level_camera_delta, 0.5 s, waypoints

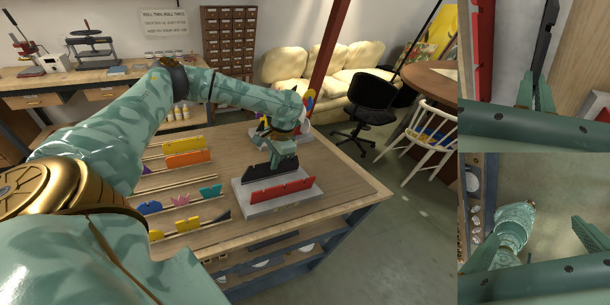R 413 229 -88, 0 100 0, 69 0 -72, 110. L 147 417 419, -1 100 1, -29 -1 96, 6. Base. Head 46 41. Camera 522, 0 66 76, 100 0 0

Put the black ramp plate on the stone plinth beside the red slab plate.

R500500500 L500508499499500502494 B500500500
